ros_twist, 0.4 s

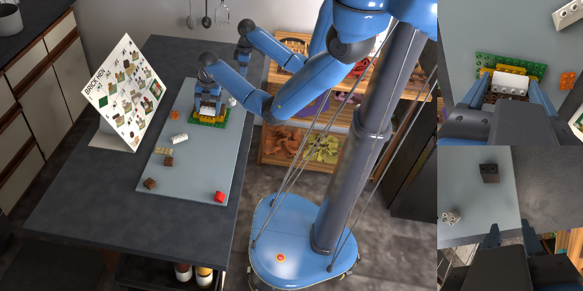R 383 -324 988, 0 0 -100, 0 -100 0, 41. L 488 -55 981, 0 0 -100, 100 -3 0, 73. Base. Camera 251 1058 1910, 12 -70 -71, -98 -19 2

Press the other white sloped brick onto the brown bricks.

right_twist: {linear: {x: 0.000, y: 0.000, z: 0.000}, angular: {x: 0.00, y: 0.00, z: 0.00}}
right_gripper: {position: 0.041}
left_twist: {linear: {x: 0.003, y: 0.005, z: 0.055}, angular: {x: 0.01, y: 0.00, z: 0.02}}
left_gripper: {position: 0.078}
cmd_vel: {linear: {x: 0.000, y: 0.000}, angular: {z: 0.000}}
